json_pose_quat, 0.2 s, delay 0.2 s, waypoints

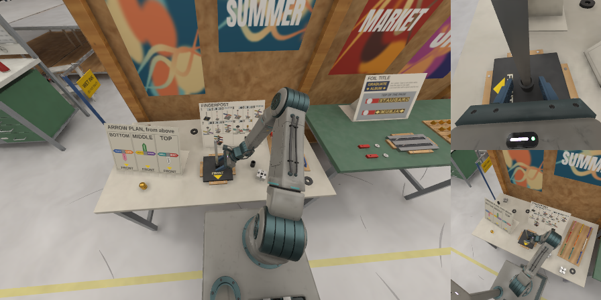R 482 165 44, -1 72 -69, 100 1 -1, 54. Base. Camera -2 146 833, 60 -3 -80, -6 -100 0
{"arm": {"position": [0.482, 0.165, 0.044], "rotation": [0.281, -0.649, -0.651, -0.275], "gripper": 0.054}, "base": [0.000, 0.000, 0.000]}

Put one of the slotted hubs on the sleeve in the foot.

{"arm": {"position": [0.480, 0.101, 0.083], "rotation": [0.294, -0.616, -0.683, -0.260], "gripper": 0.057}}
